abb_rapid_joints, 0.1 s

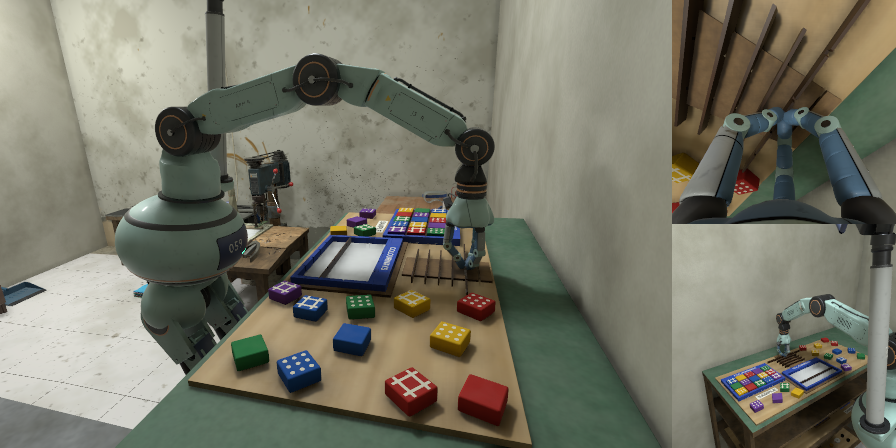R joints 3 62 51 0 60 -3, 655 -39 31, -1 0 -100, 100 -1 -1, 0, tips 0 -8 146, 4 5 145, -6 5 145. Torso joints 284. Base. Camera 597 -852 366, -27 92 -29, 96 26 -5
MoveAbsJ [3.2,62.3,50.9,0.3,59.9,-2.9], vmax, fine, tool0;
g_MoveTo 0.0;
Set_thumb [0.0,-8.4,146.1];
Set_index [4.2,4.6,145.2];
Set_middle [-6.1,4.5,144.9];
Set_torso [283.9];
Set_base [0.0,0.0,0.0];

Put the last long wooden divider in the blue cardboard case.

MoveAbsJ [3.2,62.0,50.7,0.3,60.4,-2.8], vmax, fine, tool0;
g_MoveTo 29.6;
Set_thumb [0.0,16.9,129.0];
Set_index [-22.8,-13.3,119.2];
Set_middle [22.0,-12.9,120.2];
Set_base [-0.1,0.1,0.0];
